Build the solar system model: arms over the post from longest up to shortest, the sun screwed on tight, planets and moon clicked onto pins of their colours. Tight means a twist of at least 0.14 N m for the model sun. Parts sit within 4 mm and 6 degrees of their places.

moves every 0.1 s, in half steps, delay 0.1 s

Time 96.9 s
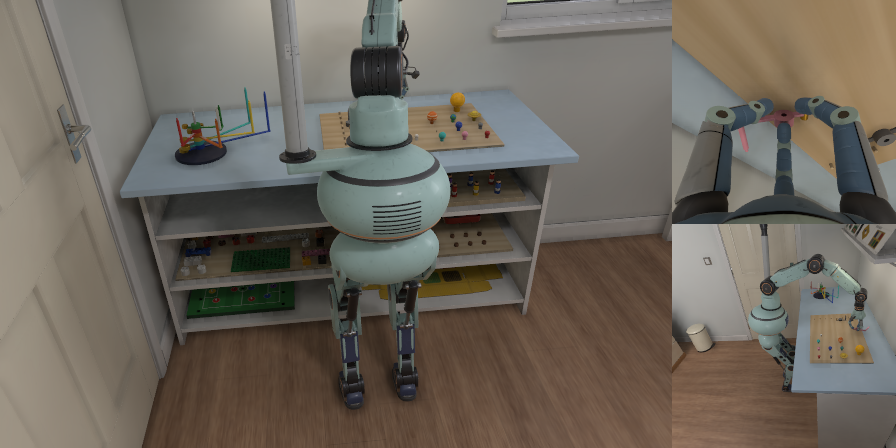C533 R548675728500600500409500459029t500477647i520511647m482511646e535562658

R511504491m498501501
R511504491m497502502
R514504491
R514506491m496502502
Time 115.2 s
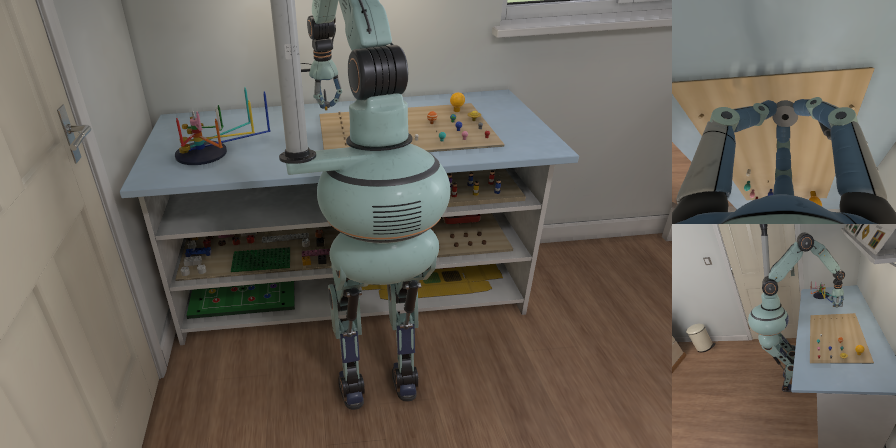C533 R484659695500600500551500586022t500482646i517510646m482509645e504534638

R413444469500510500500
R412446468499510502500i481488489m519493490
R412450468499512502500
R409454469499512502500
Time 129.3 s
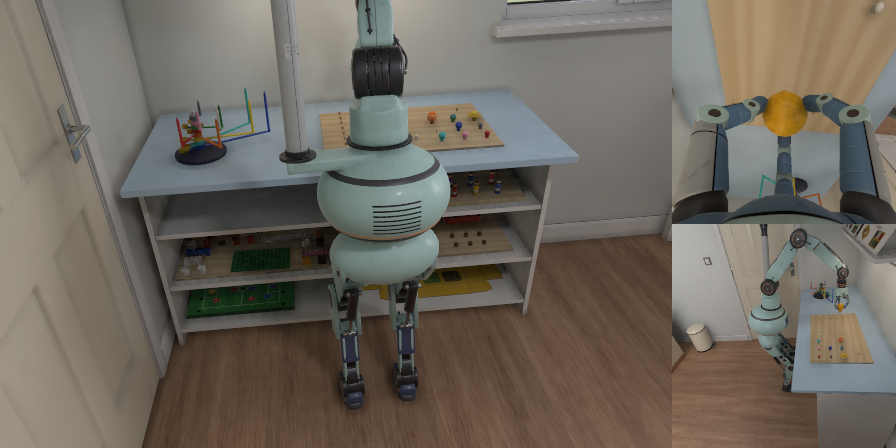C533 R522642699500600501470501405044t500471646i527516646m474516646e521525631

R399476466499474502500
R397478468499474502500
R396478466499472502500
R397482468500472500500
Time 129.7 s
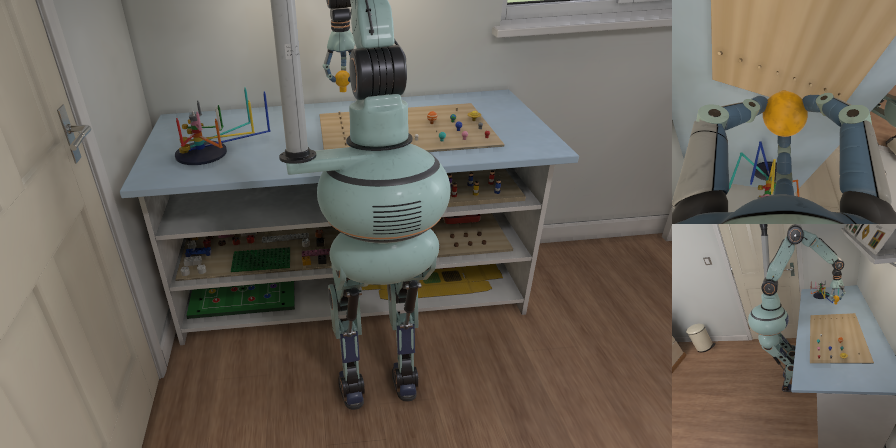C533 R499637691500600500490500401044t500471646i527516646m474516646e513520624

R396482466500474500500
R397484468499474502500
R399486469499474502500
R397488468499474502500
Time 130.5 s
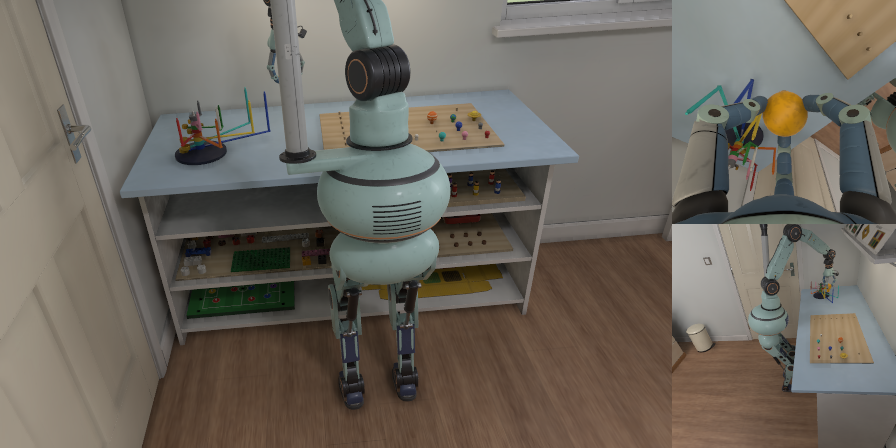C533 R454630677500600500530500404044t500471646i527516646m474516646e496520617

R396490466500476500500
R397490468500478500500
R396490466500478503500
R397490468500480503500
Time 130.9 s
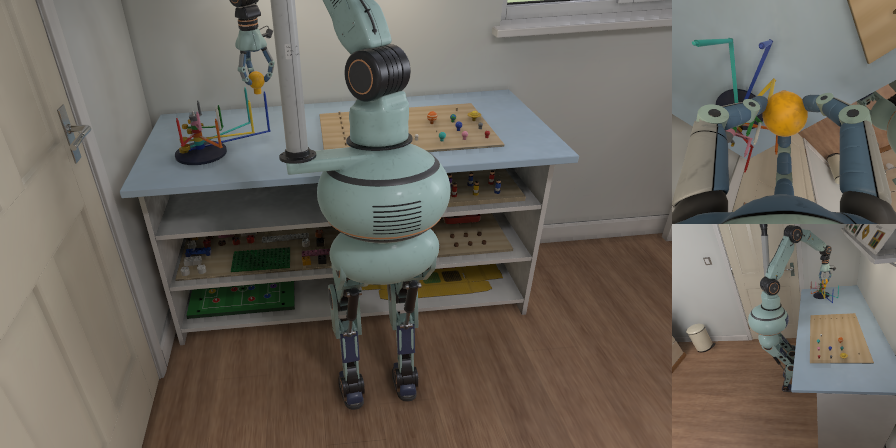C533 R428628669501600500548500412044t500471646i527516646m474516646e483525616

R396490466499480502500
R397490468499482502500
R394488465499482502500
R397490468500484500500
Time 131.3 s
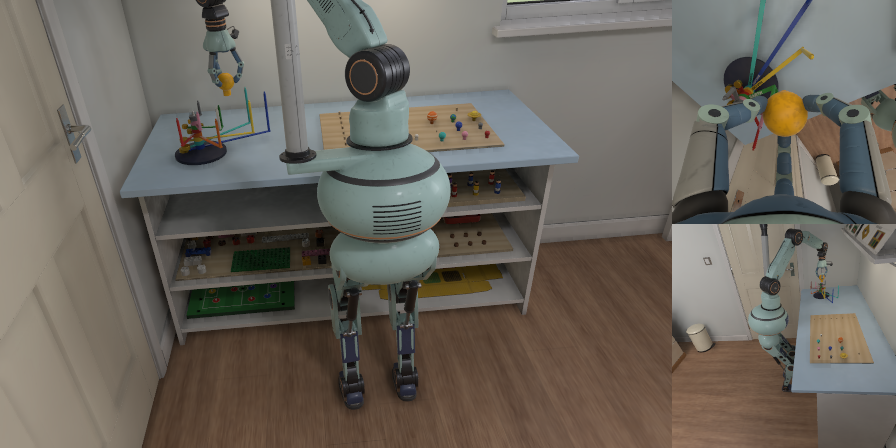C533 R408626662500600500559500419044t500471646i527516646m474516646e474531615

R402496468502486501500
R410504471500488503500
R432518478499492502500
R455534487499494502500
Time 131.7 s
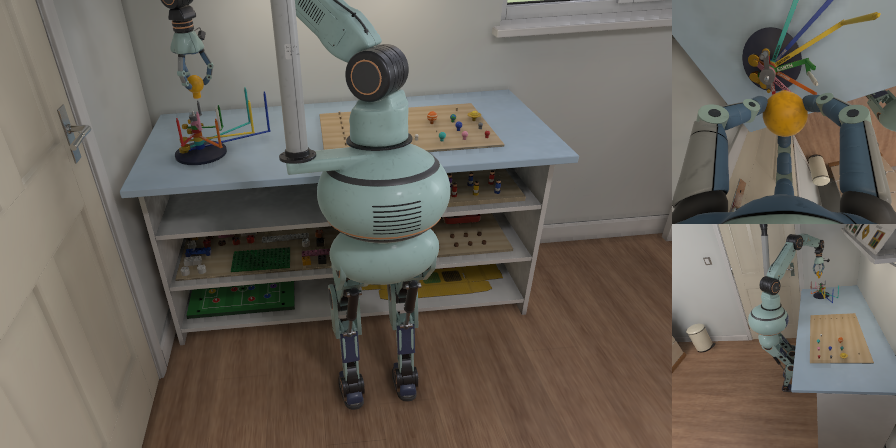C533 R387625655500600500568500426044t500471646i527516646m474516646e460542614

R475542494
R490540497
R497526498t500522491i474484486m526483486
hold
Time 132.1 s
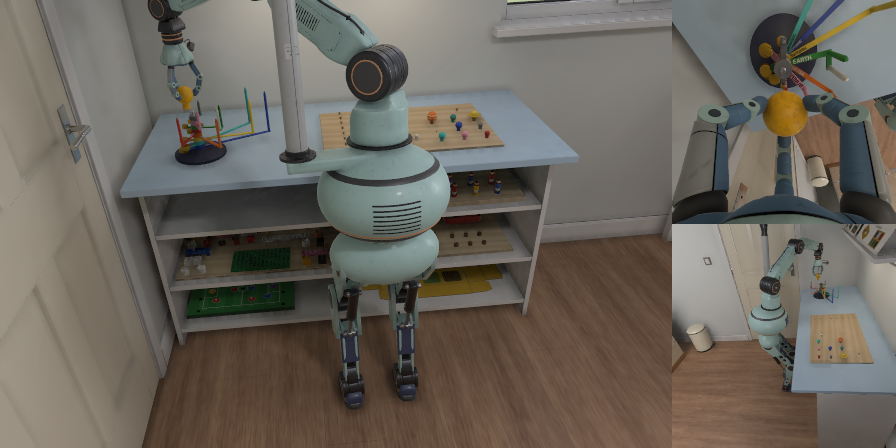C533 R380633653500600500570500428044t500471646i527516646m474516646e455549614

hold
hold
R504500518
R509500536
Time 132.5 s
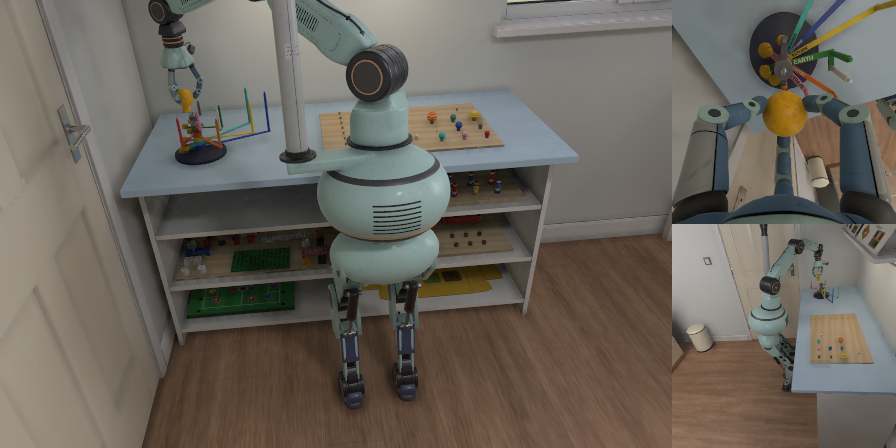C533 R380634653500600500570500428044t500471646i526516646m473515646e455549614

R509508539
R507514532
R504518518
R503518507
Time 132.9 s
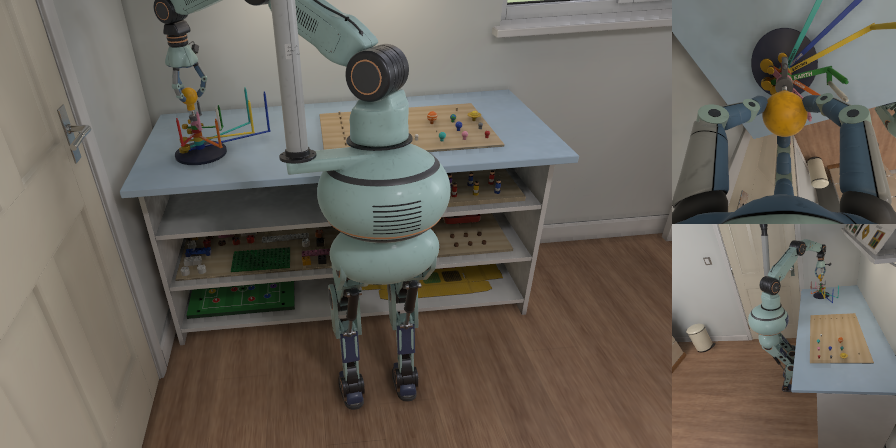C533 R381636660500600500570500428044t500471646i526516646m473515646e455552618

R500520500
R500518500
R500510500
R500502500
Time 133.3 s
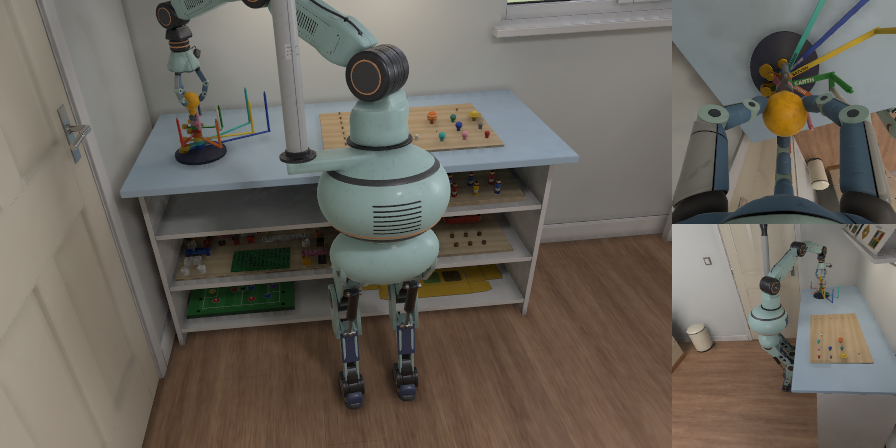C533 R382640661500600500570500428044t500471646i526516646m473515646e454554618

Ri476483487m527485487
hold
R500500500501504498500
R500500500501524498500
R500502500502548501500
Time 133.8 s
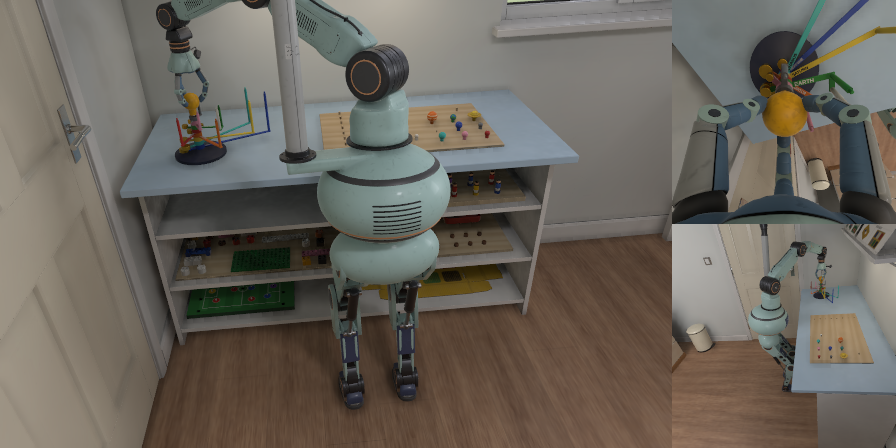C533 R382640661500600500569500427044t500471646i527515646m473515646e454554618

R500502500502574501500
R500502500500598500500
R500502500500606500500
R500502500500608500500
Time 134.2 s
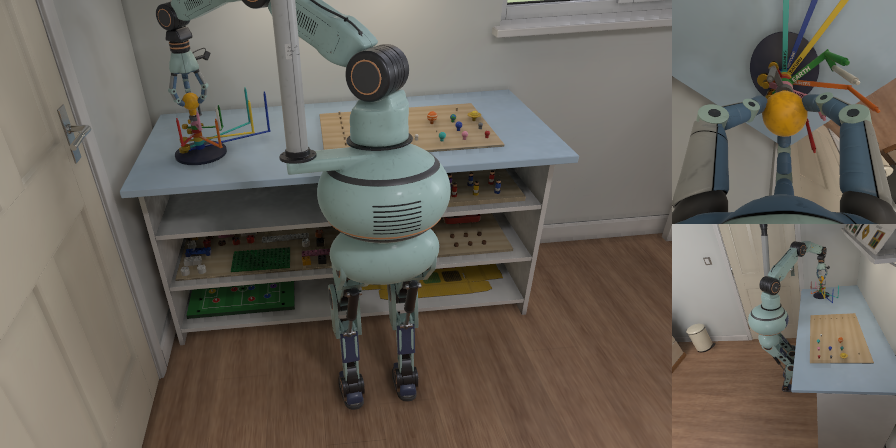C533 R382640661500600500522500402044t500471646i527515646m474515646e454554618

R500502500500612500500
R498502499500610500500
R498502499500610500500
R497502500500610500500
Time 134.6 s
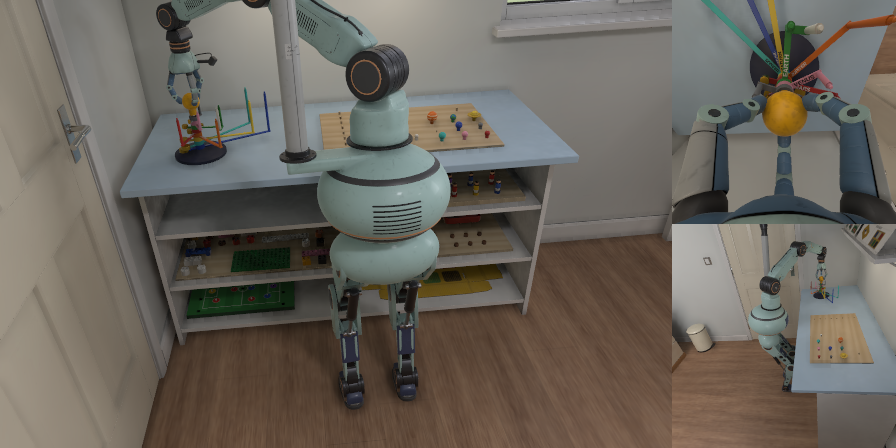C533 R382640661500600500444500417044t500471647i527515646m474515646e454554618

R497502500500610500500i474485487m525484487
R498502499500608500500
R497502500500610500500
R497502500500610500500
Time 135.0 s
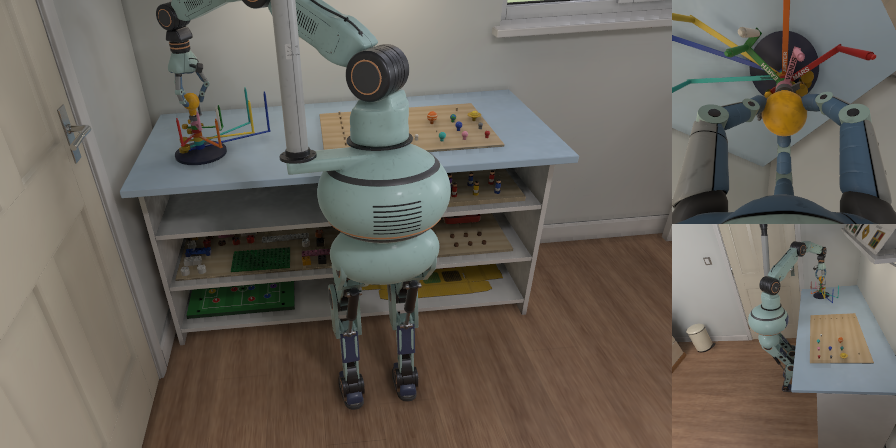C533 R382640661500600501401500484044t500470647i527514646m474515646e454554618

R497502500499610502500
R497502500499608502500
R497502500500610500500
R497502500500610500500
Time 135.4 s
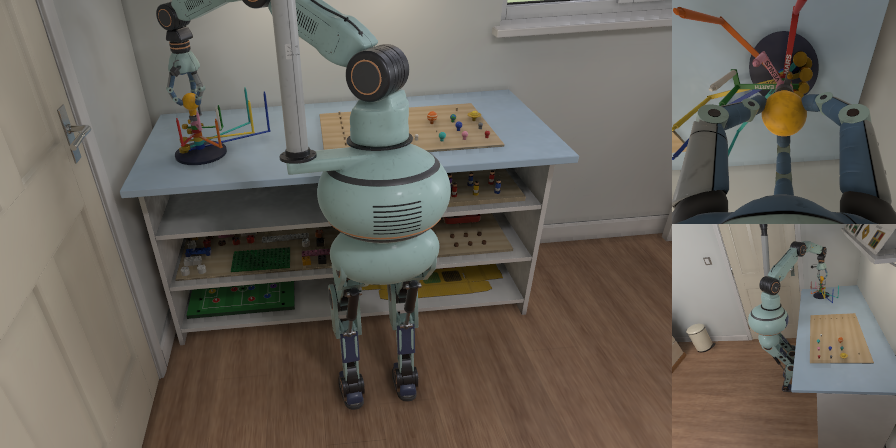C533 R382640661500600500421500562044t500470647i527514646m474515646e454554618

R497502500500610500500
R496502502500608500500
R496502502500610500500
R498502503500612503500
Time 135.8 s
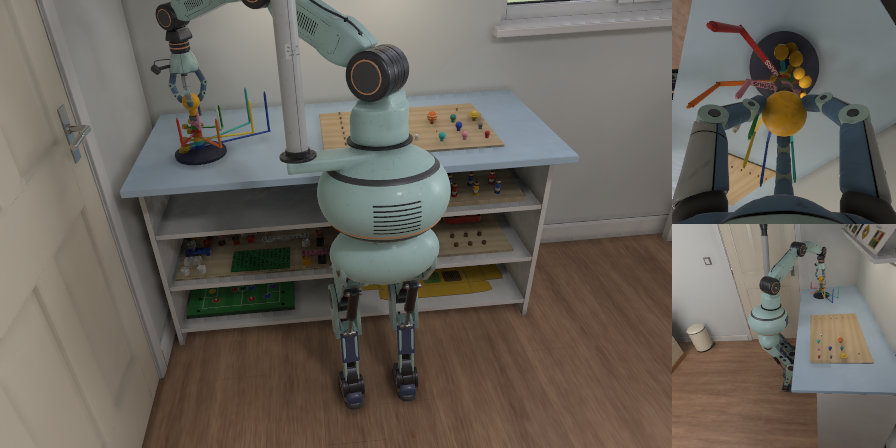C533 R382640661501600500491500600044t500470647i527515645m474514646e454554618

R499502502500610503500
R499502502500610500500
R498502503500612500500
R499502502500608500500
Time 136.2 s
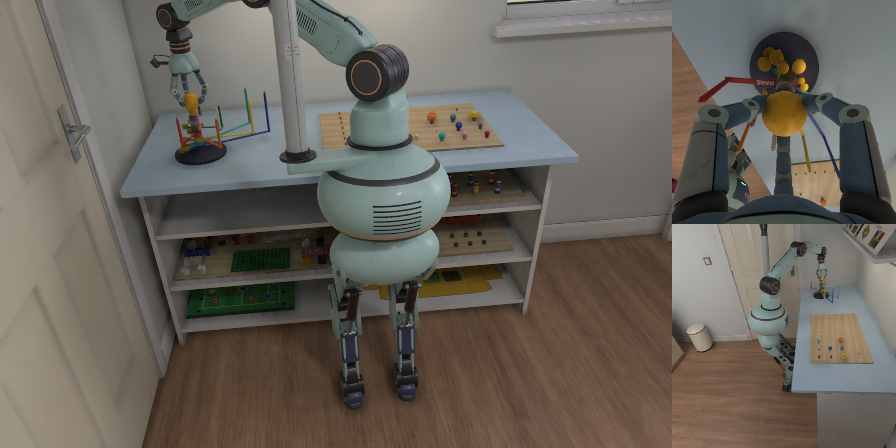C533 R382641661500600500575500566044t500470647i527515645m473515646e454554618

R499502502500608500500
R499502502500606500500
R499502502502588501500
R499502502502564501500
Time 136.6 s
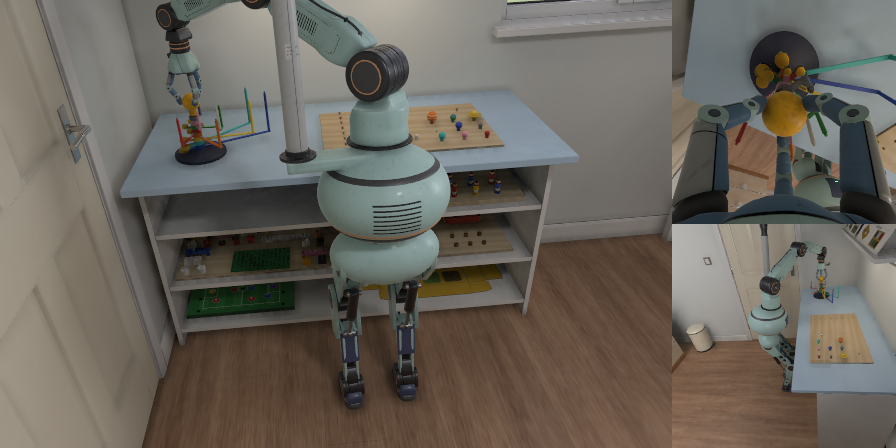C533 R382641661500600500600500503044t500471647i527515645m473515646e454554618

R499502502500534500500
hold
hold
R499498502t500518493i481488491m520488491
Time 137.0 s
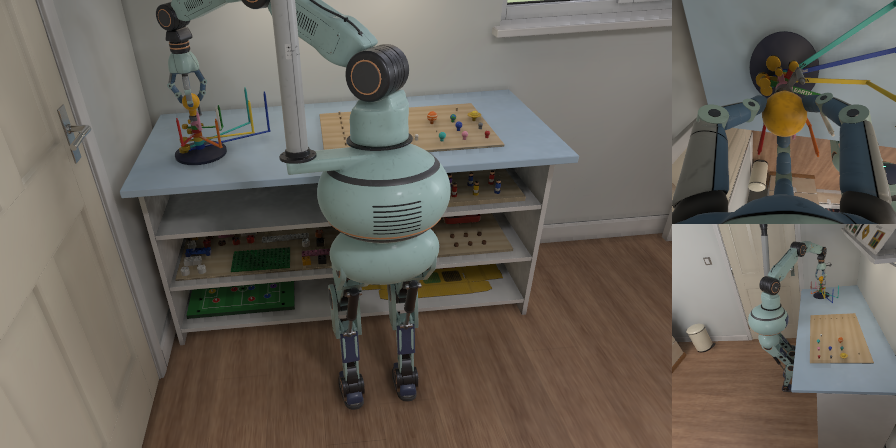C533 R382641661500600500596500472044t500471647i527515645m473515646e454554618

R499496502500496500500t500506498i493496498m507496498
R499496502500476500500t500499500i501500500m499500500
R499498502500452500500t500497500i503501500m498501500
R500498500502424501500t500495500i504501500m497502500
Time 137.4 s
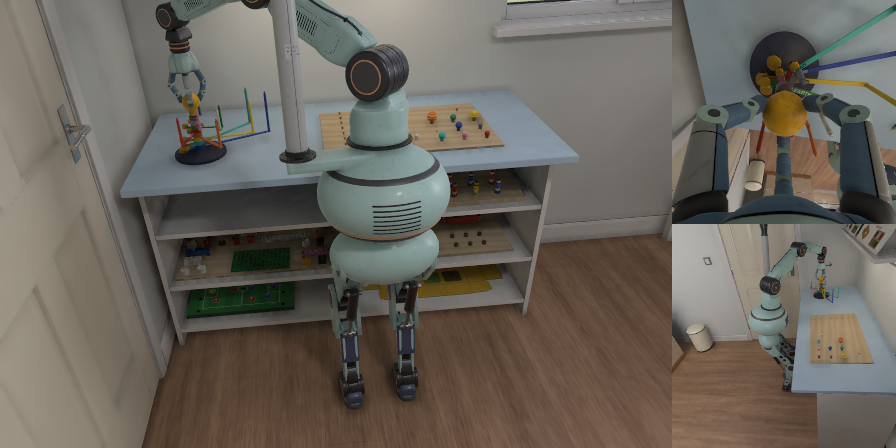C533 R382640661500600500599500484048t500469647i528517646m471516647e454555618

R500500500502402501500t500492500i507503501m495504500
R500500500500392500500t500494500i504502501m496504500
R500500500500388500500m498502500
R500500500500392500500
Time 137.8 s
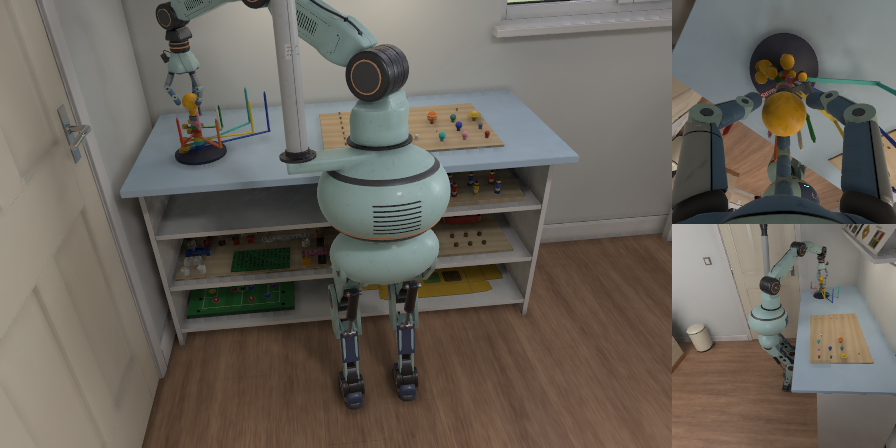C533 R382640661500600500589500546060t500462647i533519647m467519647e454554618

R500500500500390500500
R500500500500390500500
R500500500500390500500
R500500500500390500500
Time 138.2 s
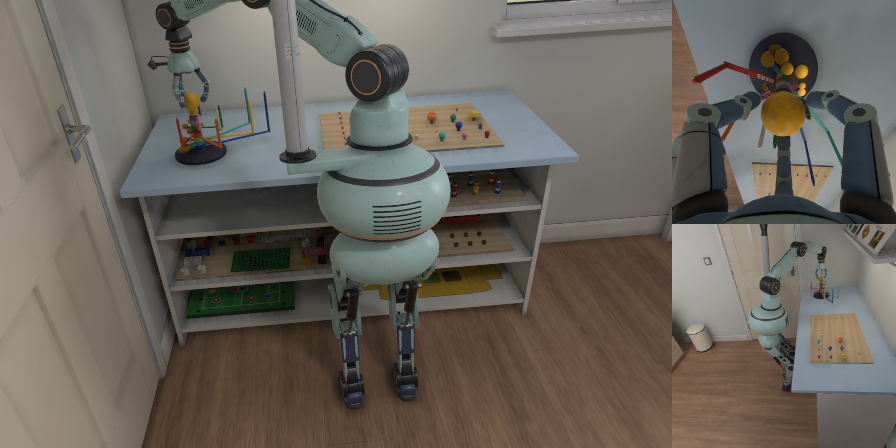C533 R382640661500600500527500596061t500461647i533519647m466519647e454554618

R500500500500388500500
R500500500500392500500
R500500500500390500500
R500500500500390500500
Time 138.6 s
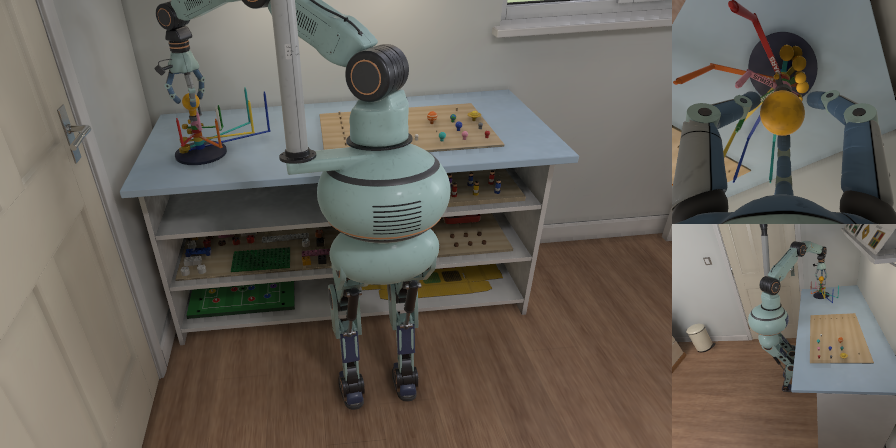C533 R382640661500600500447500585061t500461647i533519647m466519647e454554618

R500500500500392500500
R500500500500390500500
R500500500500390500500
R500500500501390498500
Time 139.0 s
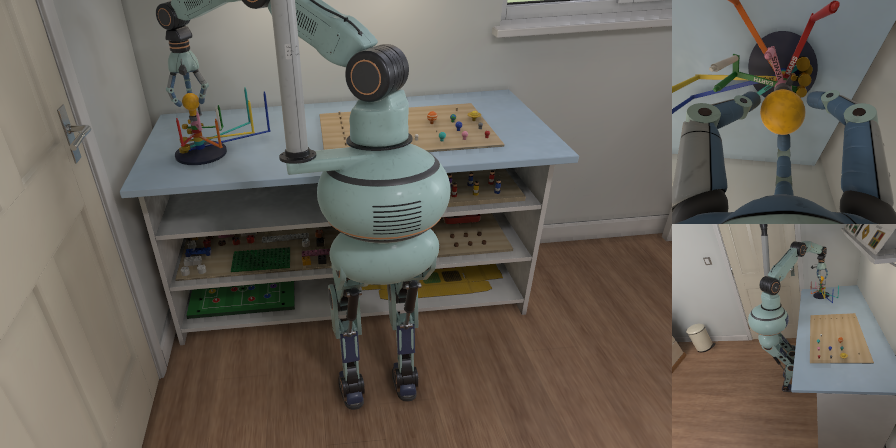C533 R382640661500600500400500508061t500461647i533519647m466519647e454554618

R500500500500390500500
R500500500500392500500
R500500500502390501500
R500500500500390500500
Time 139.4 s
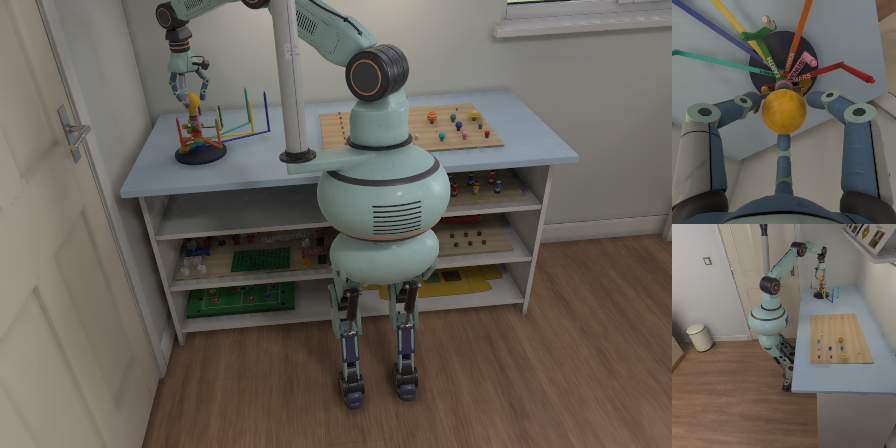C533 R382640661500600500426500433061t500461647i533519647m466519647e454554618

R500500500500388500500
R500500500500390500500
R500500500500390500500
R500500500500390500500
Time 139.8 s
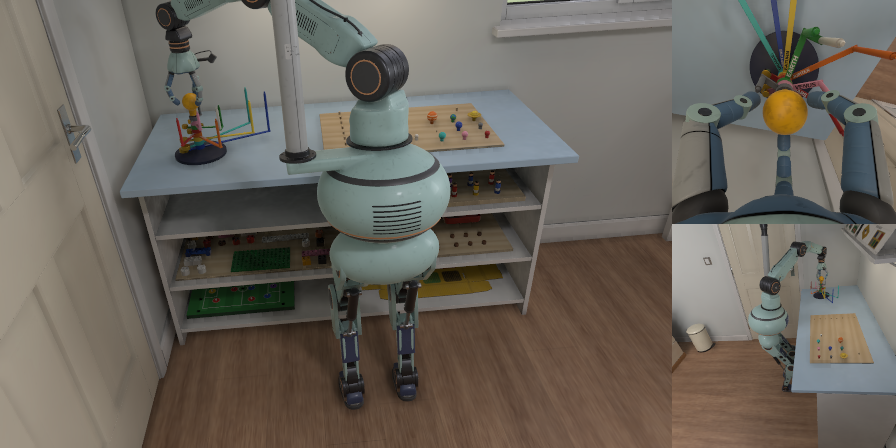C533 R382640661500600500490500401061t500461647i533519647m466519647e454554618

R500500500500392500500
R500500500502414501500
R500500500502438501500t500505500i495498500m504498500
R500500500500466500500
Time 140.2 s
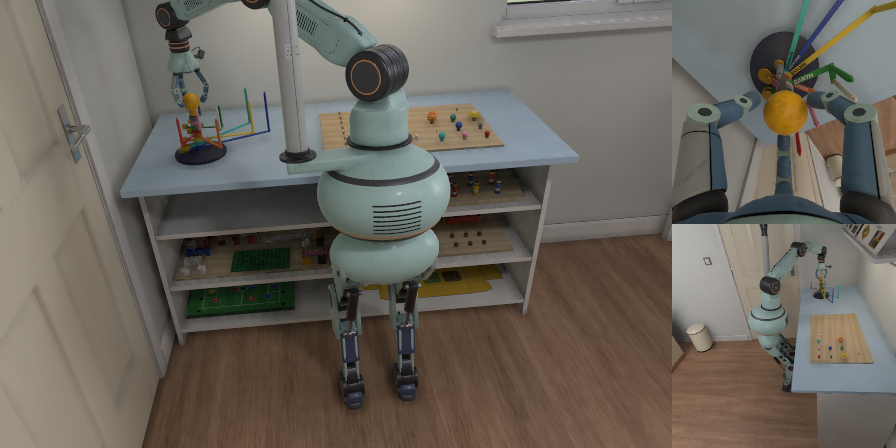C533 R382640661500600500561500420061t500461647i533519647m466519647e454554618

Rt500505500i495498500m504498500
Rt500505500i496497500m504498500
R500500500500500500500t500505500i500499500m504498500
Rt500505500m501500500
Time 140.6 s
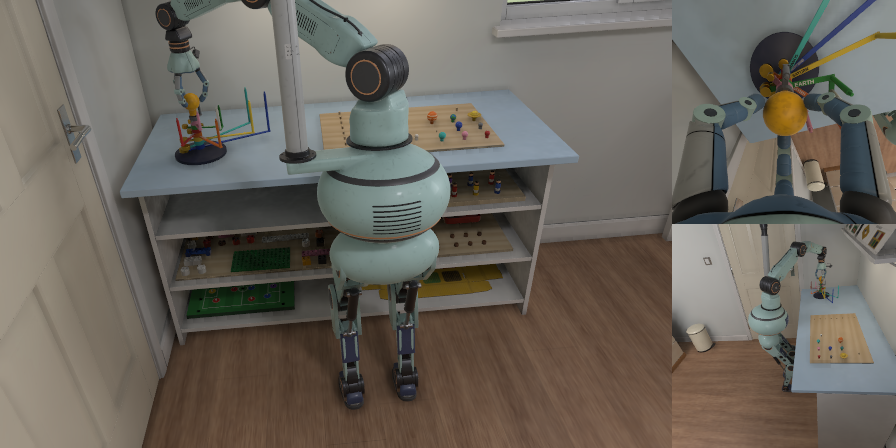C533 R382640661500600500572500431051t500468647i529517647m470517647e454554618

Rt500504498i493496498m505497498
Rt500512495i482490493m516491494
Rt500520492i473485487m525485488
Rt500522491i472484485m527484486
R500498500500504500500t500521491i472484486m527485487
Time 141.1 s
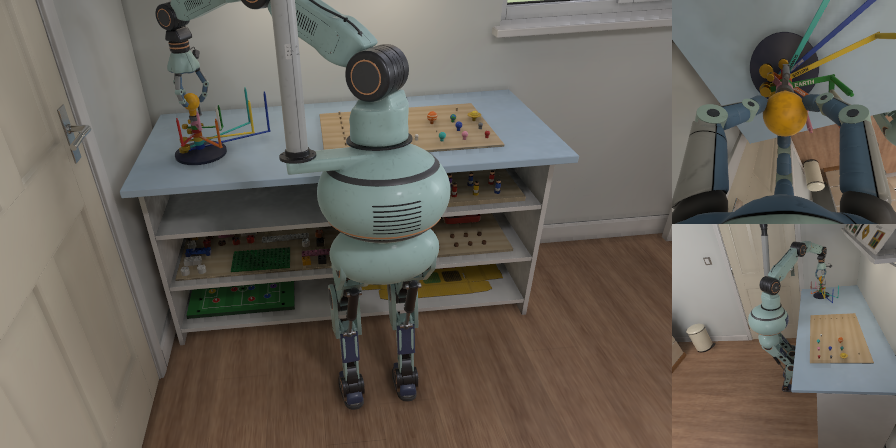C533 R382640661500600500572500431046t500471646i527516646m472516646e454554618

R500498500500524500500
R500498500500548500500i473485486
R500498500500576500500
R500498500500598500500
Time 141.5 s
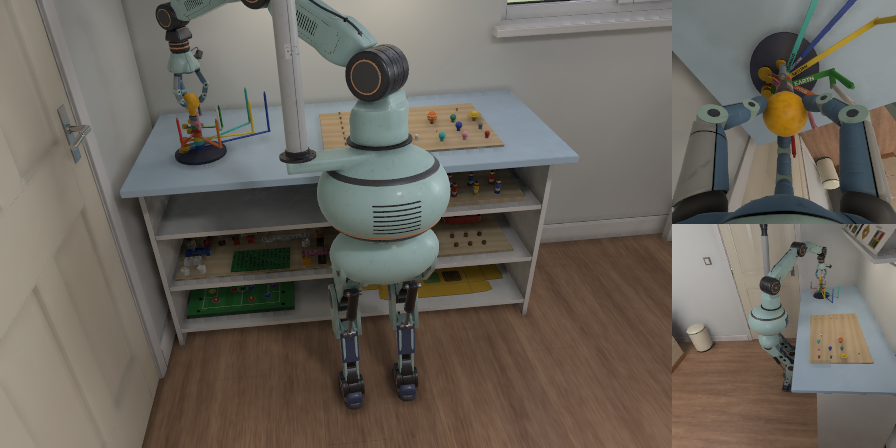C533 R382640661500600500558500419045t500471646i527516646m473516646e454554618

R500498500500608500500
R498498499500610500500
R498498499500612500500
R498498499500610500500
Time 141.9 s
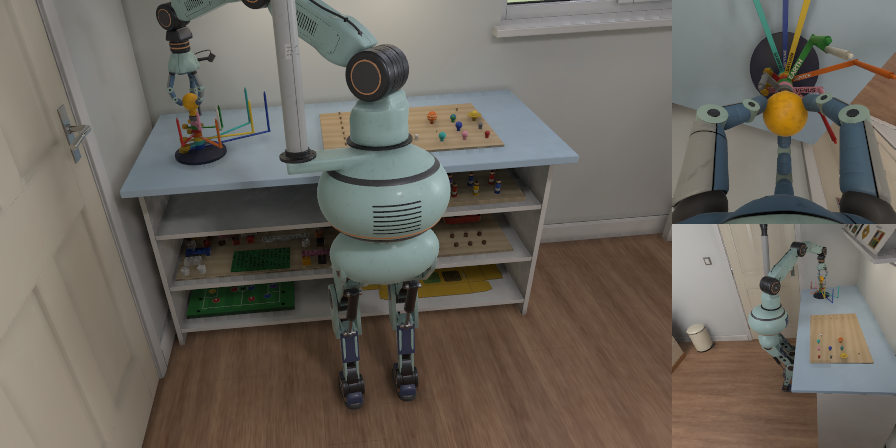C533 R382640661500600500485500401045t500471646i527515646m473516646e454554618

R498498499500608500500
R498498499500610500500
R497498500500610500500
R496498499500610500500
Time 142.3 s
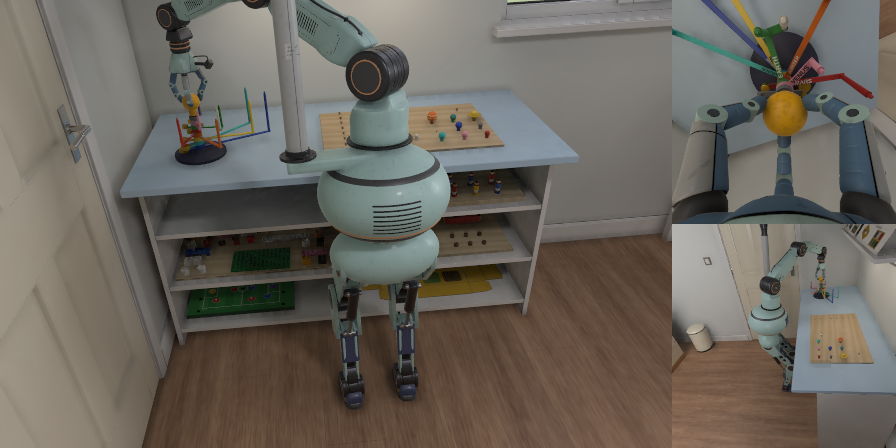C533 R382641661500600500417500444045t500471646i527515646m473516646e454554618

R497498500500610500500
R497498500500610500500i472487486
R497498500502610501500
R497498500502608501500
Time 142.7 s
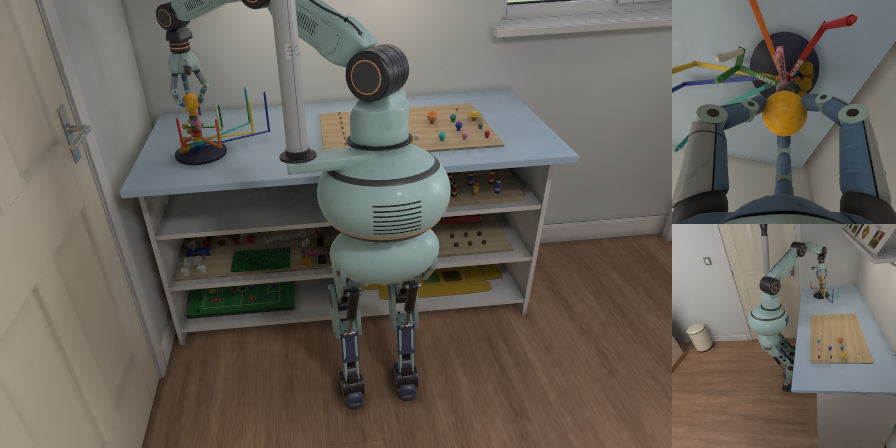C533 R382641661501600500403501524045t500470646i527515646m473515646e454554618

R496498502500610500500
R496498502499612502500
R498498503502610501500
R498498503500610500500
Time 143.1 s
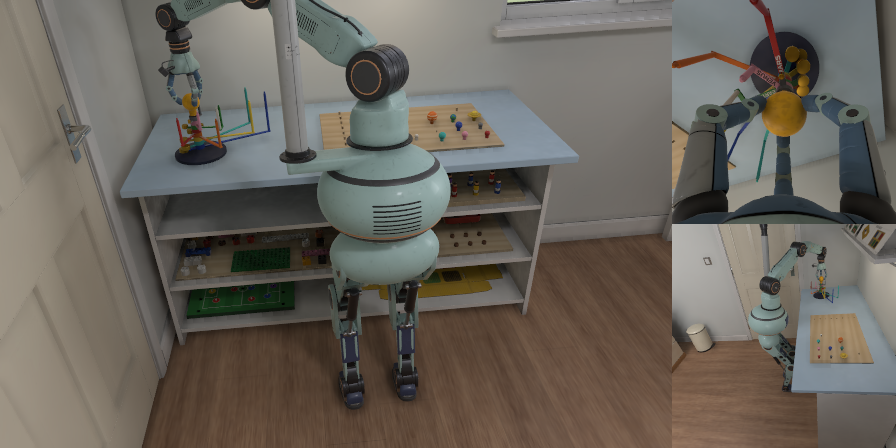C533 R382641661500600500452500588045t500470646i526515646m472515646e454554618

R498498503500610500500
R499498502502612501500
R499498502502610501500
R499498502500608500500
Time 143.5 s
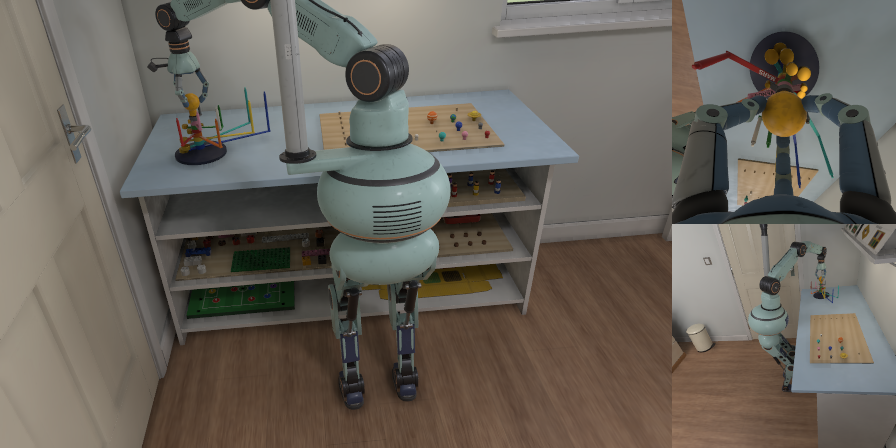C533 R382641661500600500532500595045t500470646i526515646m472515646e454554618

R500498503500610500500
R500498503502610501500i474485487m528487486
R499498502502612501500
R499498502500606500500
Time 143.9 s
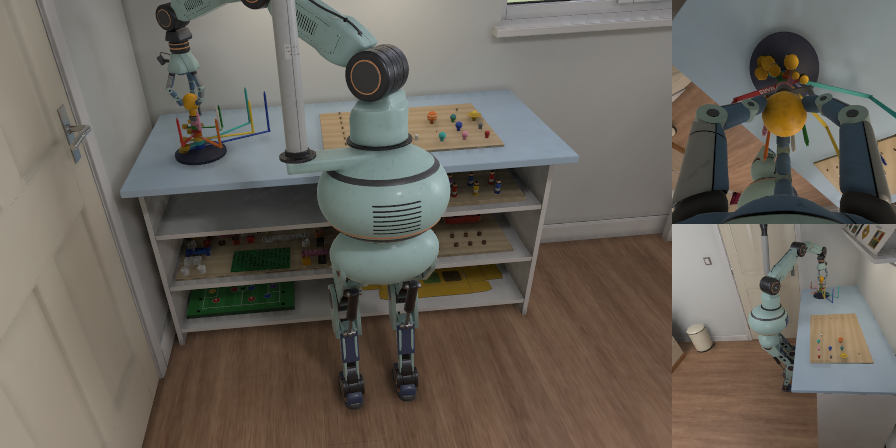C533 R382641661500600500591500541045t500470646i526516646m472515646e454554618

R499498502500588500500
R500498500500564500500
R500498500500534500500
hold
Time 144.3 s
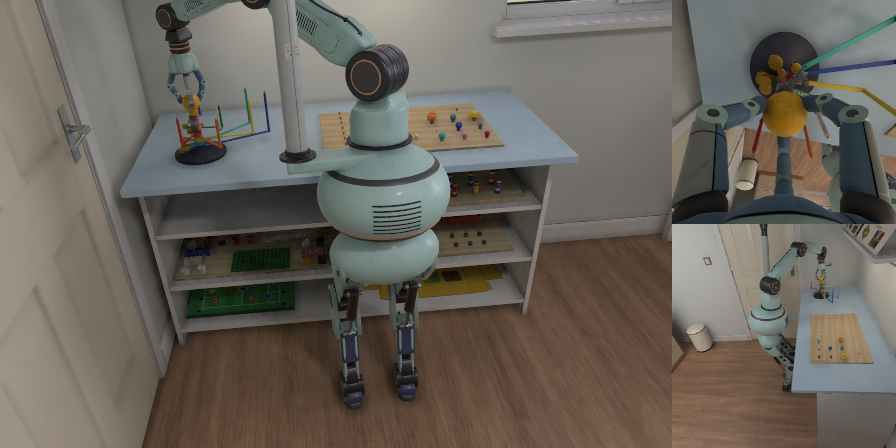C533 R382641661500600500597500477045t500471646i527516646m473516646e454554618

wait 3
R500496500
hold
hold
Rt500511497i486492495m515493495
Rt500499500i499500500m501500500
Rt500498500i502501500m498501500
